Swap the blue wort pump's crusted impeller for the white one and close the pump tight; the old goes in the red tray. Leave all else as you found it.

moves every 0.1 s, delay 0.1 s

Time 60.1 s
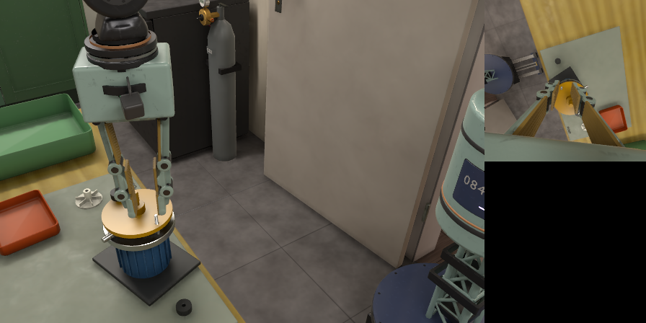C535 R460614388500600500400500493033e551463424

R479489525500543500500
R477492527500544500500
R476498527501542500500
R476503527501538500500
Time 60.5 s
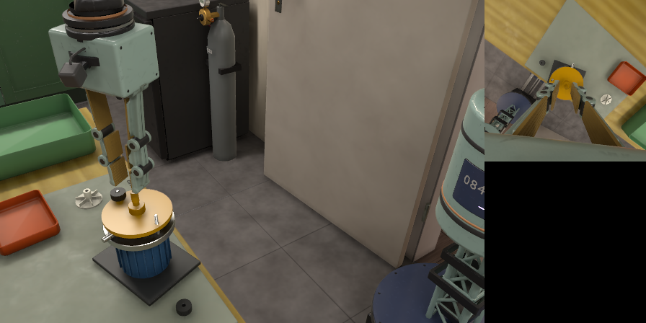C535 R452609398501600500415501553033e548464430

R481510522501531501500
R488517515501523501500
R493519507501514501500
R497516503500506501500
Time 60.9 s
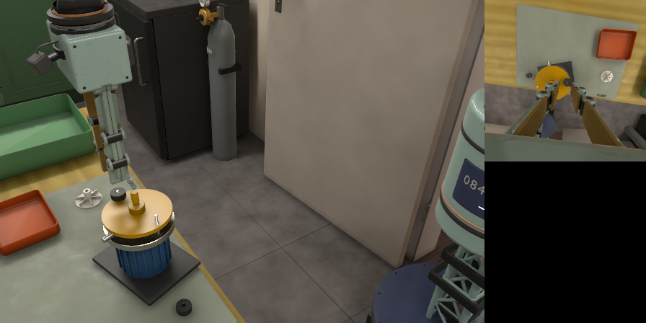C535 R444612407501600500448501586033e541469435

R500509501
R501505500
hold
R500501500
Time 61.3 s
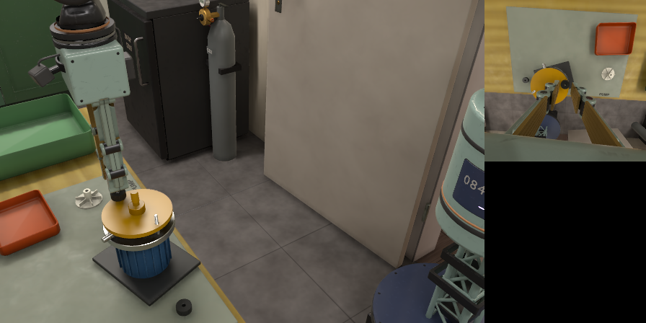C535 R443617408501600500453501588033e540471435

hold
hold
hold
R500508500
R500516500
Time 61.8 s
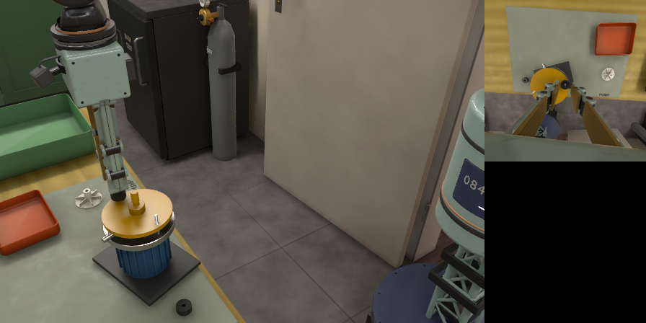C535 R443617408500600500453500588033e540471435

R500519500
R501514500
R501506500
R500502500
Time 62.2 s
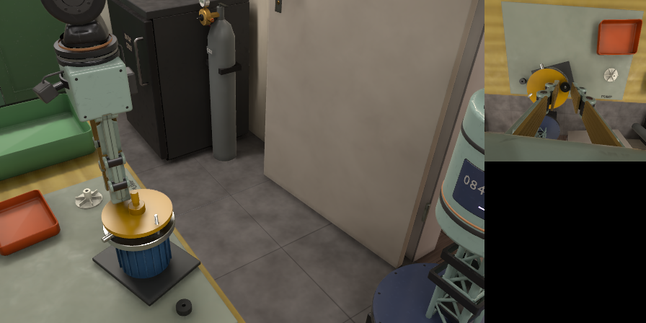C535 R443623408501600500453500588033e538474434

hold
R499500500500500501482
R500500500
hold
hold
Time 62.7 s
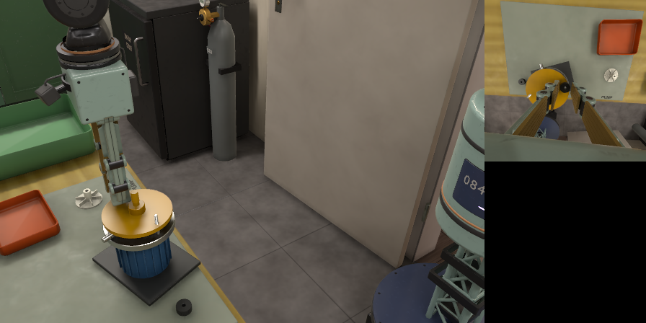C535 R443624408500600500453500588031e538474434

hold
hold
R500500500500499499500
R500500500500493499500
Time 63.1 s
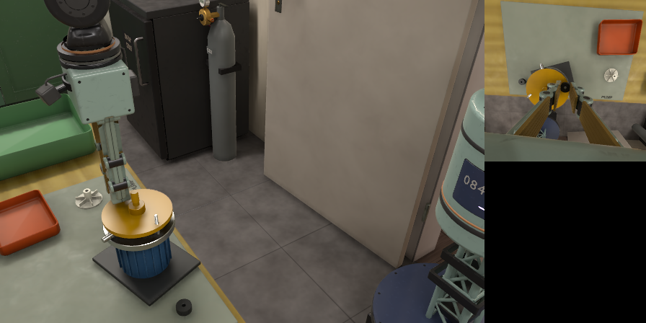C535 R443624408500600500453500588024e538474434

R500500500500486500500
R500500500500474500500
R500500500500464500500
R500500500501459500500
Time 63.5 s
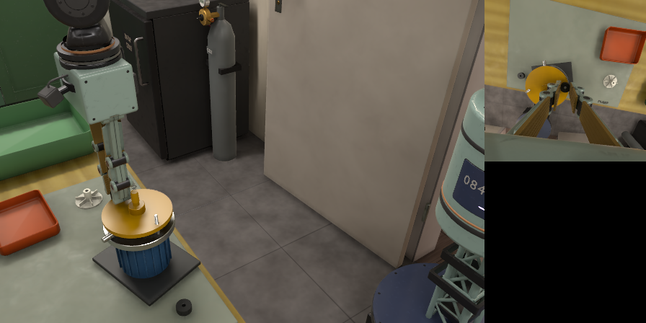C535 R443624408500600500436500577023e538474434

R500500500501458500500
R500500500500458500500
R500500500500459500500
R500500500501459500500
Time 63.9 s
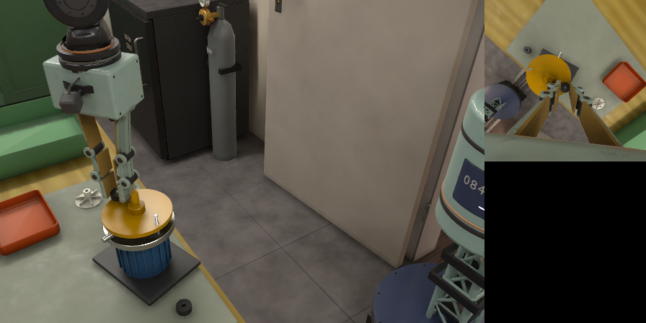C535 R443624408500600500404500527023e538474434

R500500500501458500500
R500500500500458500500
R500500500500458500500
R500500500500458500500
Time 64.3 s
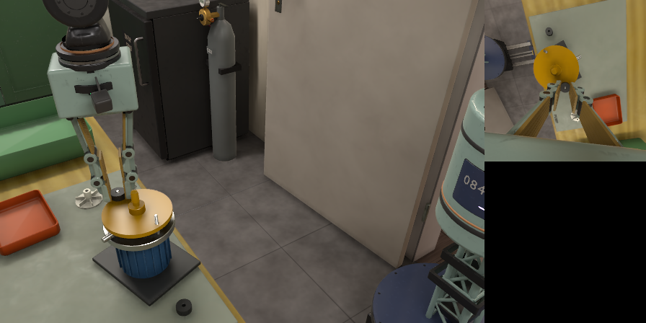C535 R443624408500600500405500468023e538474434

R500500500500459500500
R500500500500459500500
R500500500500458500500
R500500500500458500500
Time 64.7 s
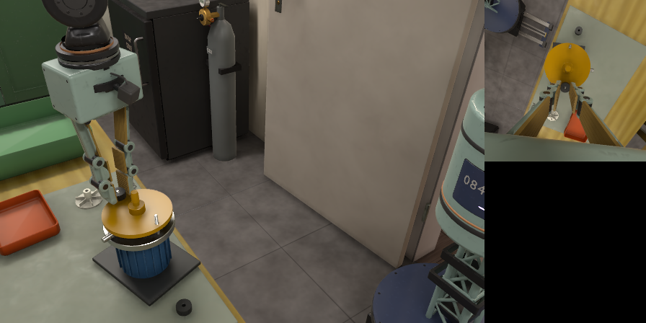C535 R443624408500600500440500420023e538474434

R500500500500459500500
R500500500500459500500
R501500500500458500500
R501500500500458500500
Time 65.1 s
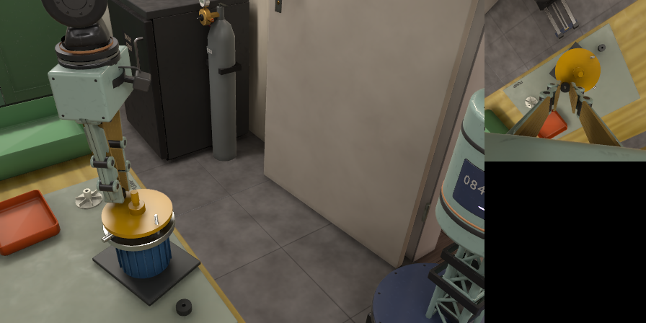C535 R443624408500600500497500400023e537474434

R500500500500458500500
R500500500500458500500
R500499500500459500500
R500499501500459500500
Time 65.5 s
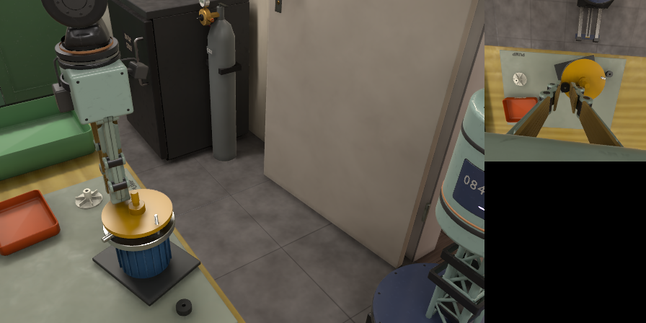C535 R443624408500600500555500416023e537474434

R500499501500458500500
R500499501500458500500
R500499500500458500500
R500499500500459500500
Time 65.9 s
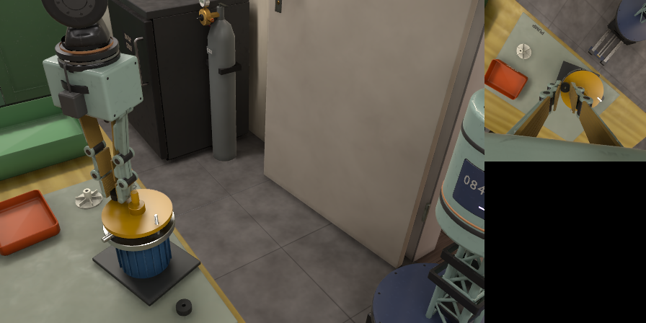C535 R443624408500600500593500462023e538474434

R500499501500459500500
R500499501500459500500
R500499501500458500500
R500499501500458500500
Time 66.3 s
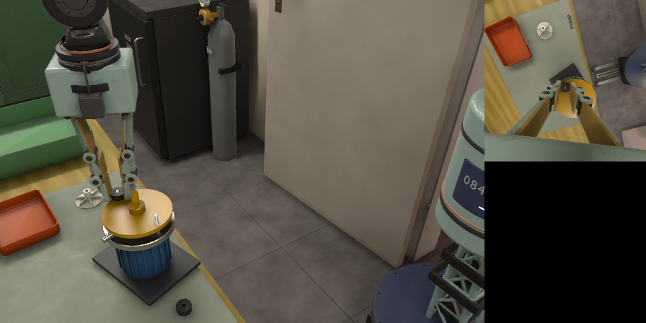C535 R443624408500600500598500521023e538474434

R500499501500458500500
R500499501500459500500
R500499501500458500500
R500499501500458500500
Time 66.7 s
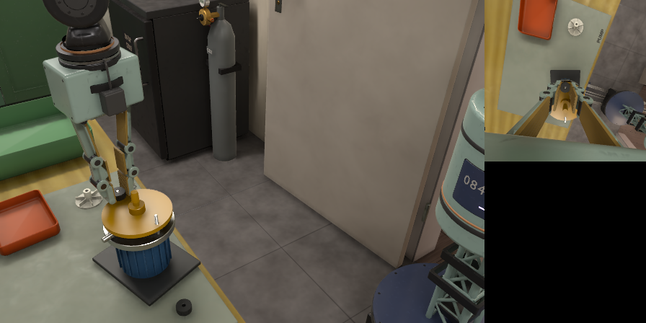C535 R443624408500600500569500573023e538474434

R500499501500458500500
R500499500500459500500
R500499500500464500500
R500499500500478500500
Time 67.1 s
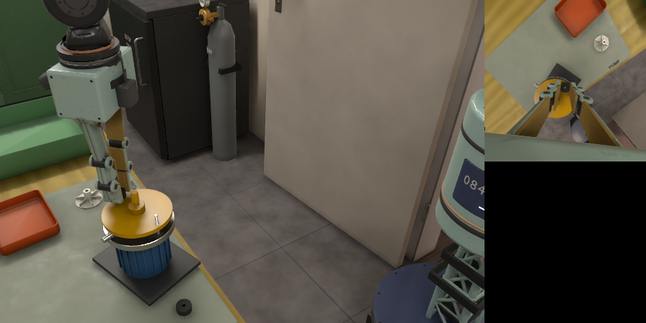C535 R443624408500600500515500599023e538474434

hold
hold
hold
hold
hold
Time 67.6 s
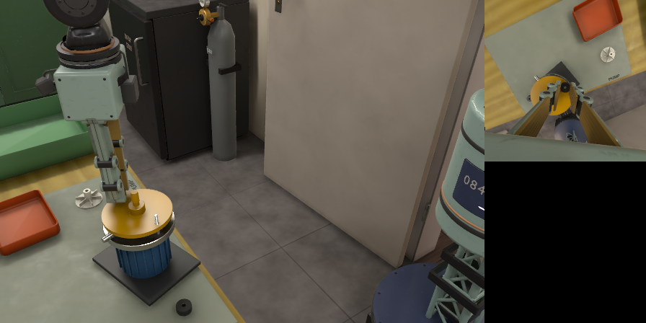C535 R443624408500600500496500600023e538474434

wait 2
R500498500500500500510
R500498500500500500508
hold
R500499500
R500501500500505500500
R500501500500520500500
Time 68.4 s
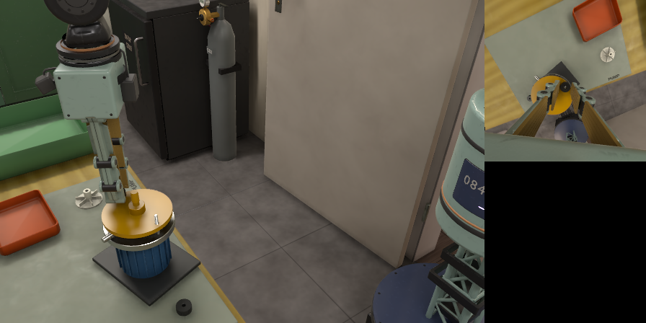C535 R443623408500600500496500600032e538473434

R500500500500535500500
R500500500500542500500
R500500500500543500500
R500500500500543500500
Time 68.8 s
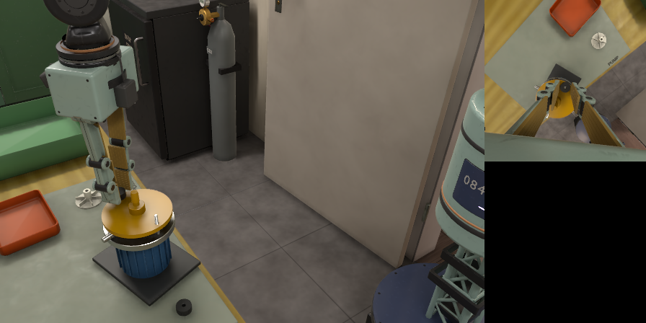C535 R443623408500600500536500593032e538473434

R500500500500543500500
R500500500500542500500
R500500500500542500500
R500500500500542500500
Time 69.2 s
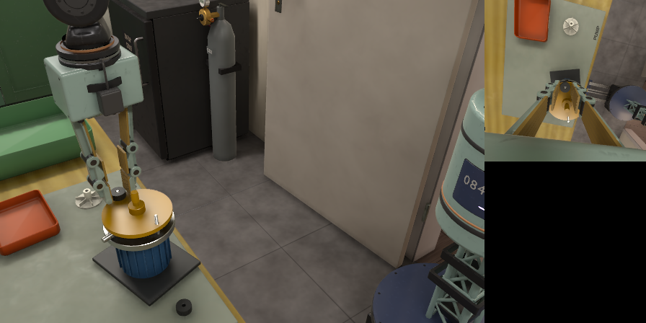C535 R443623408500600500584500554032e538474434

R500500500500543500500
R500500500500542500500
R500500500500542500500
R500500500500542500500
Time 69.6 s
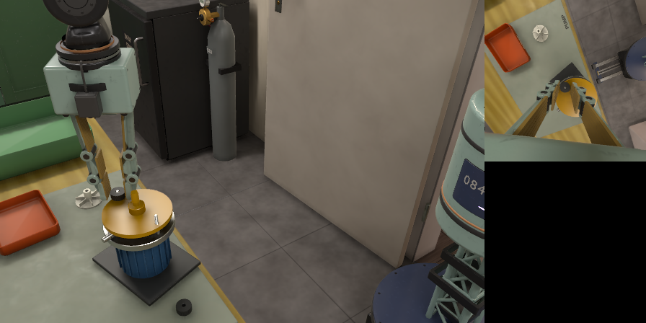C535 R443623408500600500600500496032e538474434

R500500500500542500500
R500500500500543500500
R500500500500543500500
R500500500500542500500
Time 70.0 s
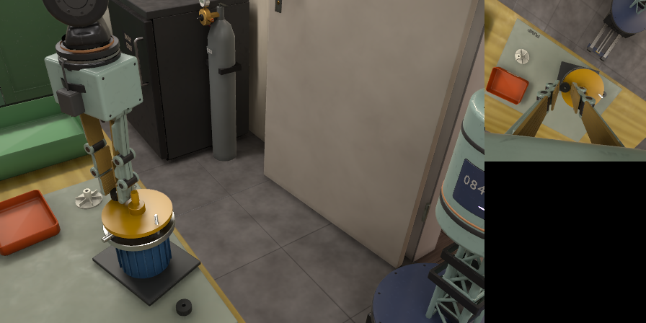C535 R443623408500600500579500439032e538474434

R500500500500542500500
R500500500500542500500
R500500500500542500500
R500500500500542500500
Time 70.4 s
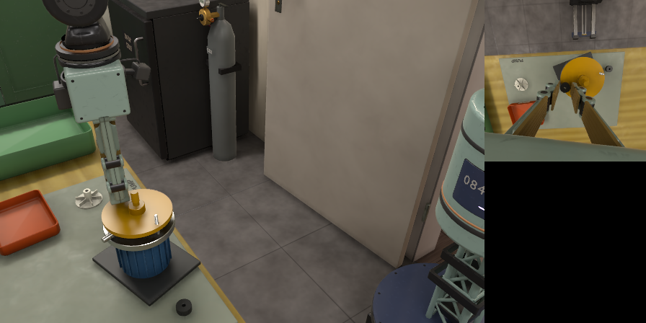C535 R443623408500600500530500405032e538474434

R500500500500543500500
R500500500500542500500
R500500500500542500500
R500500500500542500500
